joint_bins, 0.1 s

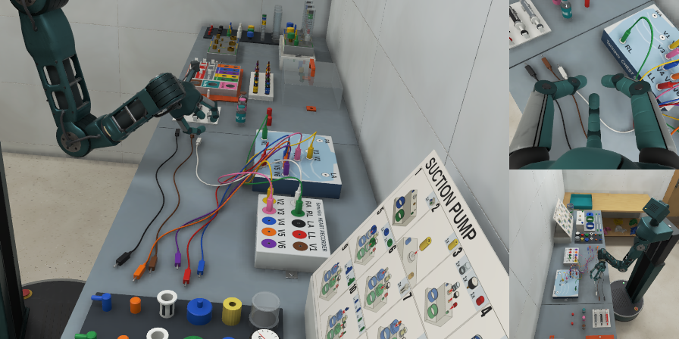R joints 27 7 126 81 -113 81, 455 23 118, 60 40 -69, 33 -91 -25, 27, tips 0 -22 152, 19 11 153, -19 11 153. Torso joints 628. Base. Camera 242 -1289 705, 23 85 -48, 97 -22 9

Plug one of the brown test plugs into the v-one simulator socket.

115 136 114 130 128 150 45 128 128 128 128 128 128 128 128 128 128 128 128 128
